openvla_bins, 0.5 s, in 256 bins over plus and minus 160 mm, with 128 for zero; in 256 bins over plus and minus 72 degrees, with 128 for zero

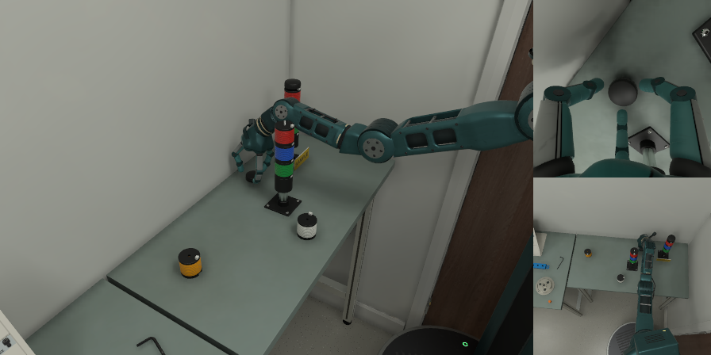R -40 -18 1243, -12 80 59, 94 28 -17, 60, tips 0 -39 152, 32 19 152, -33 19 152. Camera 718, -1 -83 -56

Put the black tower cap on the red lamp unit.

128 136 133 128 128 128 106 128 131 128 125 126 128 132 126 128
